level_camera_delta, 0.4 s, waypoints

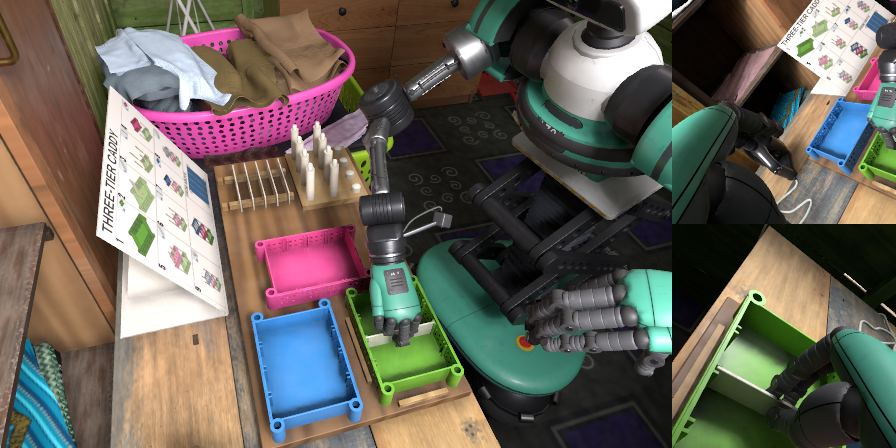R 140 695 421, 4 100 -7, 21 -8 -98, 0, tips 15 39 125, 24 54 126, 6 55 125, -10 43 56, -22 42 51. L 268 392 233, -24 97 8, 92 25 -31, 96, tips 15 12 123, 21 -106 124, 4 -106 125, -12 -107 122, -28 -104 102. Base. Camera 752, 3 72 70, 100 -4 0

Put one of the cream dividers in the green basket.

R500502500500500500511t501493500i500508500m500507500r500499500l501499501 L500500500 B500500500
